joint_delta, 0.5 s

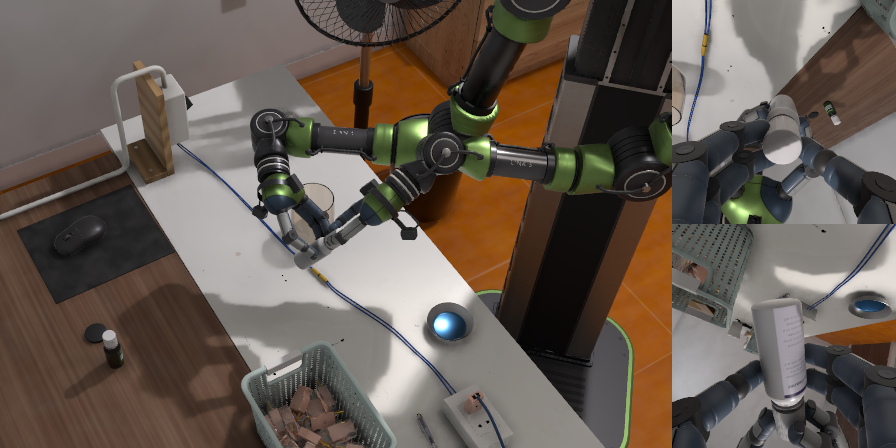R joints 82 6 84 -98 102 -41, 312 -499 223, 49 71 -51, -87 31 -39, 26, tips 0 -22 144, 12 21 146, -12 21 147. L joints -76 27 72 -48 -48 -89, 308 -465 264, 14 -62 -77, 94 -16 30, 14, tips 0 17 143, 12 -19 146, -12 -11 145. Torso joints 728. Camera 1376 -243 1593, -63 -13 -77, -24 97 3

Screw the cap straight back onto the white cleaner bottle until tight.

R488404697396406462485t500524490i500476490m500475490 L500502493494499508486t500476488i500530486m500510496
